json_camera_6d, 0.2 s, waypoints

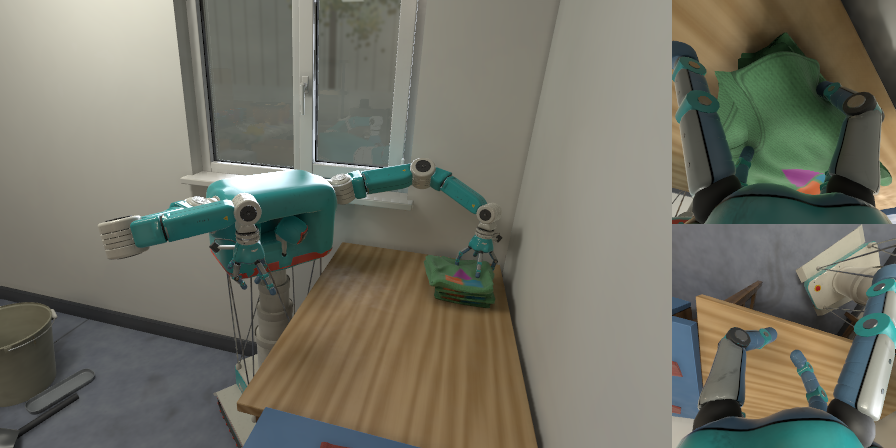R -232 159 1079, -3 92 38, 68 -26 69, 26, tips 0 -20 123, 96 0 108, 0 20 123, -96 0 108. L 518 161 1468, -10 93 35, 96 19 -22, 104, tips 0 52 123, 95 0 109, 0 -65 121, -95 0 110. Base. Camera 1560, 3 -93 -38
{"right": {"position": [-0.232, 0.159, 1.079], "rotation": [-0.735, -0.276, 0.619, 0.677, -0.265, 0.686], "gripper": 0.026, "thumb": [0.000, -0.020, 0.123], "index": [0.096, 0.000, 0.108], "middle": [0.000, 0.020, 0.123], "ring": [-0.096, 0.000, 0.108]}, "left": {"position": [0.518, 0.161, 1.468], "rotation": [0.271, -0.313, 0.910, 0.957, 0.190, -0.219], "gripper": 0.104, "thumb": [0.000, 0.052, 0.123], "index": [0.095, 0.000, 0.109], "middle": [0.000, -0.065, 0.121], "ring": [-0.095, 0.000, 0.110]}, "base": [0.000, 0.000, 0.000]}

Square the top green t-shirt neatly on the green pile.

{"right": {"position": [-0.232, 0.159, 1.079], "rotation": [-0.735, -0.277, 0.619, 0.677, -0.265, 0.686], "gripper": 0.026, "thumb": [0.000, -0.020, 0.123], "index": [0.097, 0.000, 0.109], "middle": [0.000, 0.019, 0.123], "ring": [-0.096, 0.000, 0.109]}, "left": {"position": [0.515, 0.164, 1.472], "rotation": [0.271, -0.315, 0.910, 0.958, 0.177, -0.224], "gripper": 0.088, "thumb": [0.000, 0.047, 0.123], "index": [0.096, 0.000, 0.109], "middle": [0.000, -0.062, 0.123], "ring": [-0.097, 0.000, 0.109]}, "base": [0.000, 0.000, 0.000]}
